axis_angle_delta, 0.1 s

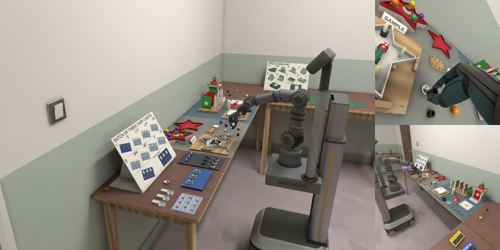R 439 -84 868, 0 -1 -100, 90 -43 0, 3, tips 12 28 105, 13 51 105, 6 38 53. Base. Camera 27 1827 1640, 33 -87 -37, -93 -36 -1

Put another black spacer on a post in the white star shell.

position: 0.9 7.5 0.6; rotation: 0.17 0.06 -0.98 2.5; gripper: 0.0; thumb: 0.1 1.5 -0.5; index: 0.2 -1.3 -0.5; middle: 0.0 0.0 0.0
base: 0.0 0.0 0.0
